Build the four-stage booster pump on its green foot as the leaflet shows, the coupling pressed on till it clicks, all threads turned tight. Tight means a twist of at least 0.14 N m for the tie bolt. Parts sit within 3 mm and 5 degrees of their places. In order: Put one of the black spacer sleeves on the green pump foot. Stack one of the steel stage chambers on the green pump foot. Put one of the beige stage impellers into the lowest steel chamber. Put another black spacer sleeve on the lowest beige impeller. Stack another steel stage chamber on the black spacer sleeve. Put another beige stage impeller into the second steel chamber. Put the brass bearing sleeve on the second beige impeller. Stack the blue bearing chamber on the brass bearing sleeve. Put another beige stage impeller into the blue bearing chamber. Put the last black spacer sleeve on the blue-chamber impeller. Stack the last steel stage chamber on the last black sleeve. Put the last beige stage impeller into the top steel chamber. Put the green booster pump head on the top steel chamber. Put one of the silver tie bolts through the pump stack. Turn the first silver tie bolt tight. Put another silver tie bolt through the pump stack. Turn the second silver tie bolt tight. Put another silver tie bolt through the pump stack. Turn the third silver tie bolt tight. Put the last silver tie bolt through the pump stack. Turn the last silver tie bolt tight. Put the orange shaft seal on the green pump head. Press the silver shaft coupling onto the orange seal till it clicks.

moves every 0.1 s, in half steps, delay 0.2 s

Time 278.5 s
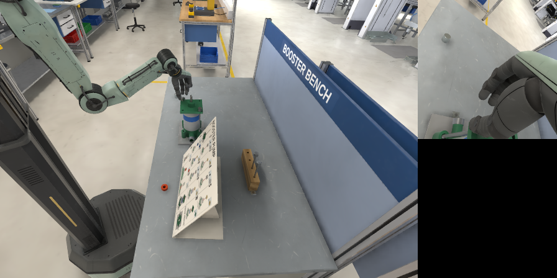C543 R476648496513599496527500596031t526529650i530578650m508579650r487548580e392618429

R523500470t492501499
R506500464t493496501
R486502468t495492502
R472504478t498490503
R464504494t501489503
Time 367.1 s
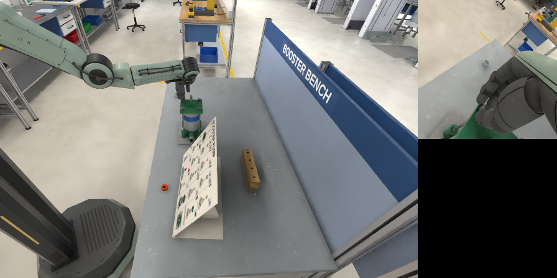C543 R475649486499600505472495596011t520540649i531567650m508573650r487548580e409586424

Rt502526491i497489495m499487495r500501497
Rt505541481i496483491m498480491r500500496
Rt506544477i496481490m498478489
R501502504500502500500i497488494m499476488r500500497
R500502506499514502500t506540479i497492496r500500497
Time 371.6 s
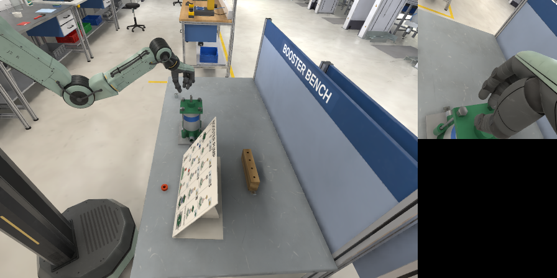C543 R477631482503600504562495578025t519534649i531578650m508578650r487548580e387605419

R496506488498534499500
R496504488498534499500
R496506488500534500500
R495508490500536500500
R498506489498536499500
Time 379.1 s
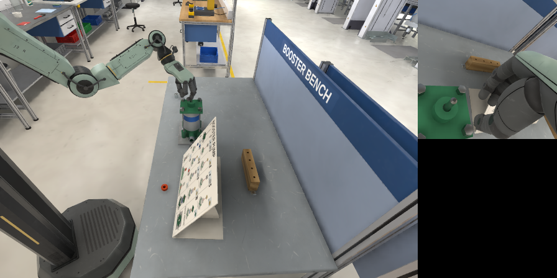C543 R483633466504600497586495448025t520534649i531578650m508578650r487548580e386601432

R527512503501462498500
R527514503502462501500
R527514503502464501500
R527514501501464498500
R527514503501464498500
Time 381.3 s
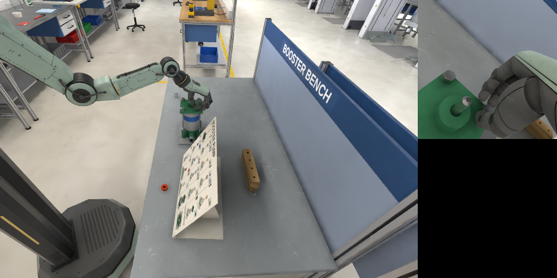C543 R499649468505600501597495524014t520541647i530573649m508574649r487548578e390603420

R504498501501512498500t504536482i498489495m499481491r500500497
R506498502500522500500i498490496m499480491r500500497
R506498502500528500500r500501497
R506498500500530500500m499479490r500501497
R506498500500532500500
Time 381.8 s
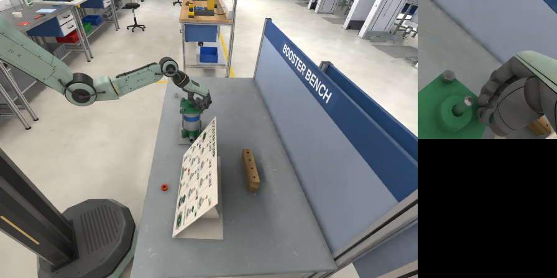C543 R499649468505600501598495517005t520545646i530564646m508574648r487548573e390603421

R506498500498532499500t506537482i498493497r500501497
R508498501498532499500
R507498498501532498500
R507498498501528498500t509538481m496477489r499502499
R508498496500522500500
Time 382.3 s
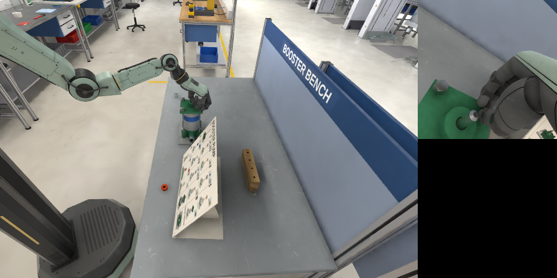C543 R499649468505600499599495489006t517544647i529562646m511575649r487550568e391601426

R508498496500518500500
R508500496500514500500t510533485i499496498m496478490
Rt504514495i500498499m498491496
Rt501500500i500501500m500499500
R506500496t501500500m500501500
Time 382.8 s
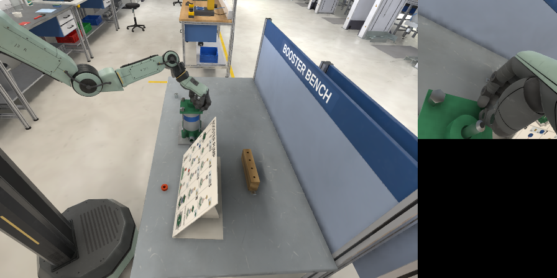C543 R499649468505600499596495471006t515544647i529562646m511576649r486552567e393598429

Rt501501499i500502500
Rt501502499i500502500m500502500
Rt500501499i500503501m500503500
Rt501497500i501509502m500505500r500499502
Rt503494501i501514504m498503501r501498506
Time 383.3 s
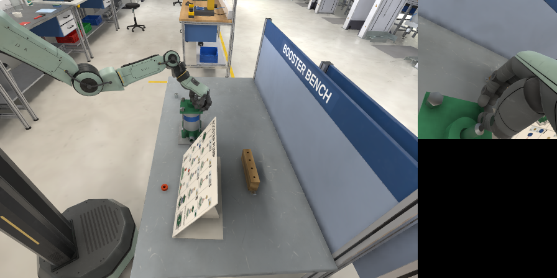C543 R500649468505600499595495470012t515539647i529564645m511577649r486552567e393598429

Rt504494501i502514503m498501500
Rt504495501i501507502m498498500r500499507
Rt504496502r500499506
Rr500499506
Rm499500500
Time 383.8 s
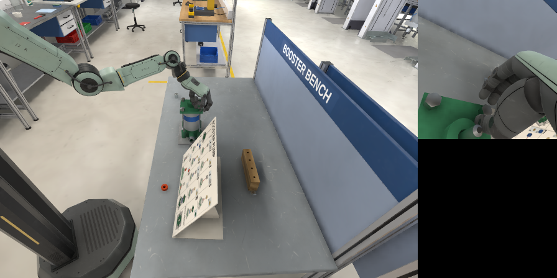C543 R500649468505600499595495470027t519533648i531579649m509580649r486550575e393598429

hold
R500502500
R495482490
R491458476
R482448452t499501499
R476452428t498502499
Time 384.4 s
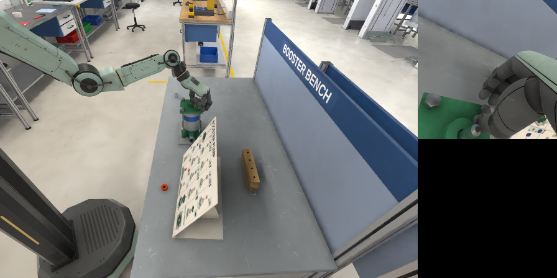C543 R500647467505600499595495470028t521532649i531579650m508579649r487549580e393598429

R479472442
R493490477
hold
hold
hold
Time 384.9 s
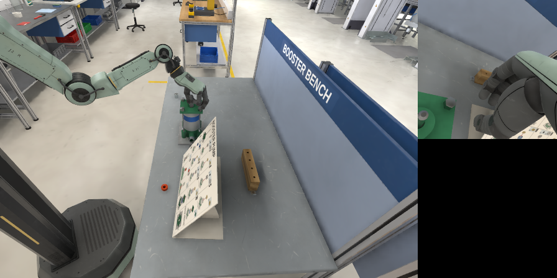C543 R495638454505600499595495470027t520533649i531579650m508579649r487549580e388604422

R499498497
Ri500501501m500499500
Rt499492502i499511503m499492496
Rt499477503i496527503m498479478
Rt500464501i493537500m499475458
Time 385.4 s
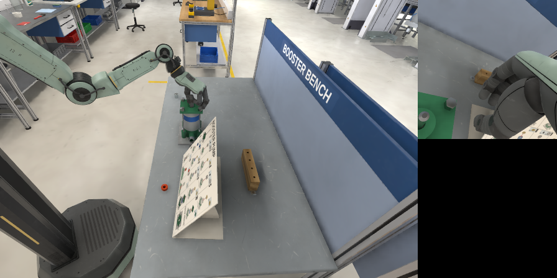C543 R496638455505600499595495470027t520533649i531579650m508579649r487549580e389603422

Rt501463497i494534496m501485452
Rt501475496i493520495m501494467
Ri495508497
Rm501499493
Rm501500495
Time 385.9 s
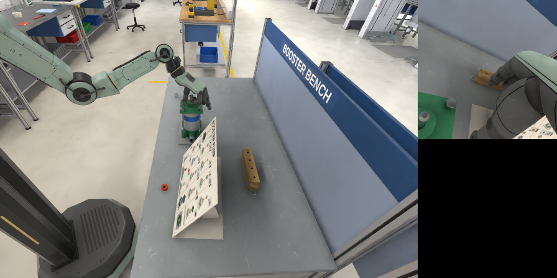C543 R496638455505600499595495470076t520491649i523620650m507553597r487549580e389603422

Ri500499500
R491510482t500503501i500495501
R480524459503502499500t500507501i500492501
R469536437505502497500t500510501i500493499
R463544422507502498500t500511500i500496498
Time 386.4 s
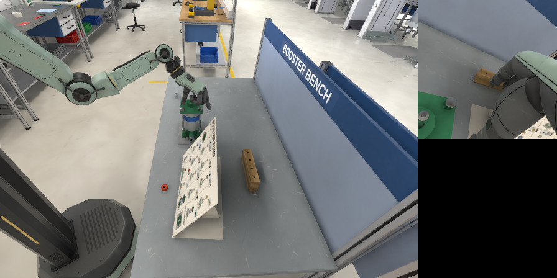C543 R496638455505600499595495470080t520487648i520620650m508553590r487549580e388604421

R459548414506502500500t500510500
R459550414504502499500t500511500i500497499
R459550414505502497500t500510499i500494500
R459550414507502498500t500510494i500491496
R459548414507502498500t501511487i500489490
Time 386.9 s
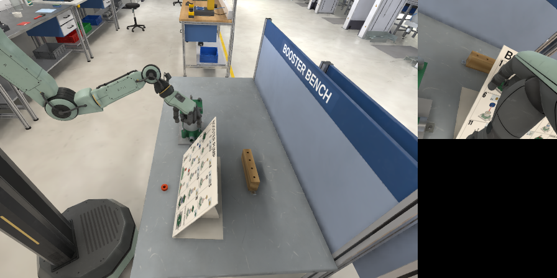C543 R486650433506600504595495468058t520504649i520609650m508553590r487549580e373614408

R459548414505502497500t501510484i501490485
R459550414505502497500t501505489i502491484
R459550414504502499500t501505492i501497492
R459550414504502499500t501505496i501496496
R459550414505502497500t501508496i500498502m500500499r500500499
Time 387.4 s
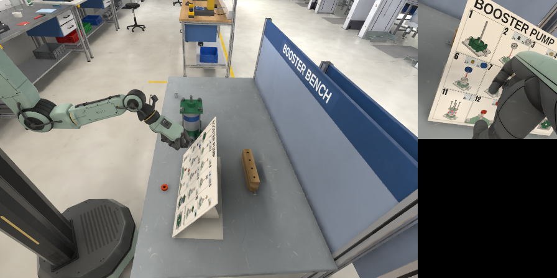C543 R475664409508599510594496466033t521520633i521592635m508553590r487549580e356619398

R459550416505502497500t500500499i500501500m499500500r500499500
R459548416505502497500t500499500i500499499
R462554424505502497500t500502501i501495497m500500499r500500499
R467564434504502499500t500513498i502485495m500500496r500500497
R480564459t500500499i500501500m501500500r500500501
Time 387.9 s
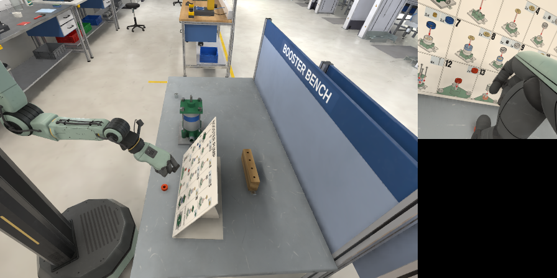C543 R464678386510598516593496465027t522525629i522590632m508552589r487548580e344621395

R494554487i499504501m500500502
R499534502r500500502
R501514503
hold
R500498500
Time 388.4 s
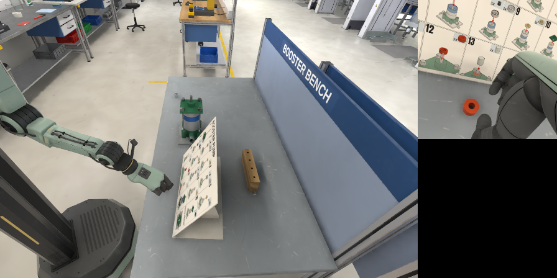C543 R460692377510598518593497464025t522526628i522587630m508552590r487548580e343621395

hold
R508514509
R518536517
R518544517
R513542513501500498500i500499500
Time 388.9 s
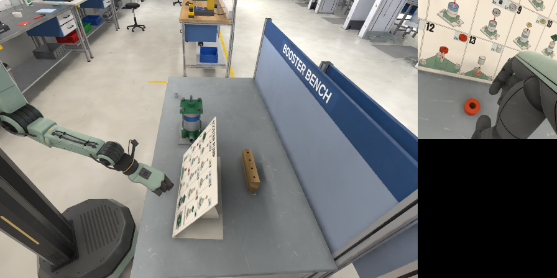C543 R461694377510598518593497464026t522525628i522587630m508553590r487548580e344621394

R506530506t500504500i500496500
R501516503i500495500
R499504502t500504500i500495500
Rt500503500i500495500
R500500500i500495500
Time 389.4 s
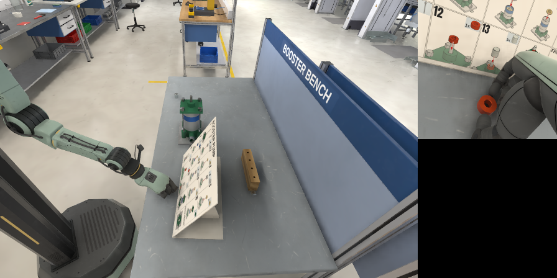C543 R464703380511598518593496464021t522528628i523584630m508553590r487548580e348620394

Rt500502500i500495500
Rt500503500i501495500
Rt500503500i501495500
Rt500499500i500499500
Rt501504498i501495497m500500498r500500498
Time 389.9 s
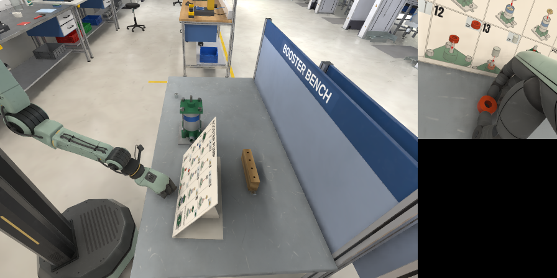C543 R464703380511598518593496464014t522532628i523577631m508553590r487548580e348620394

Rt501510496i501491495m500499496r500500496
R501482503t501513495i502488494
R503454505t500511496m500500496r500500496
R506436525t500512496i502486494m500500496r500500497
R513432555m500500496r500500497
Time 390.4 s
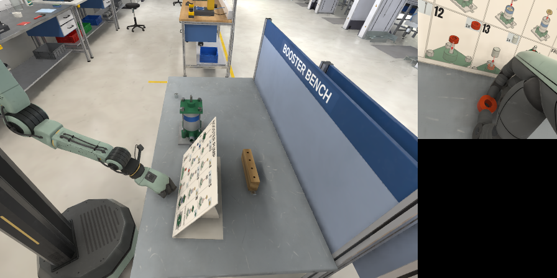C543 R464703380511598518593496464011t523534628i524576630m508552587r487548577e348620394

R519434574i503486494m500500496r500501497
R523440582
R524442584t501512495m500500496r500501497
R526442585
R524442584m500500497r500501497
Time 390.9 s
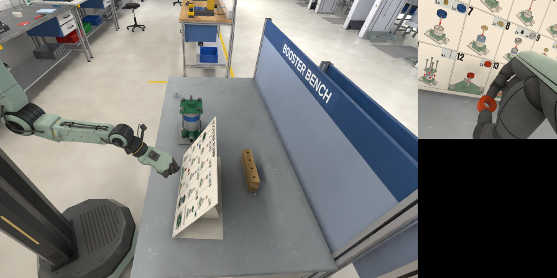C543 R467684395511598518593496464011t523534629i524576631m508552581r487549572e346621396

R522444584m500501498
R524442584
R524442584m500502499r500502499
R524444584
R524442586
